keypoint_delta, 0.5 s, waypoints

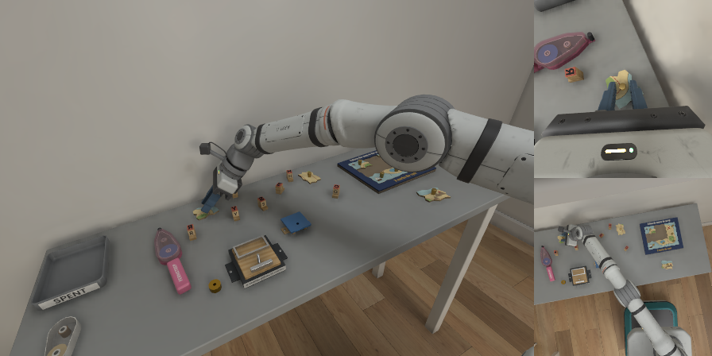R -210 441 585, -66 75 -12, -17 1 99, 24. Camera 465, -5 53 84, 100 9 0

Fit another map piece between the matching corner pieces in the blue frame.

R498502500496500523504500476
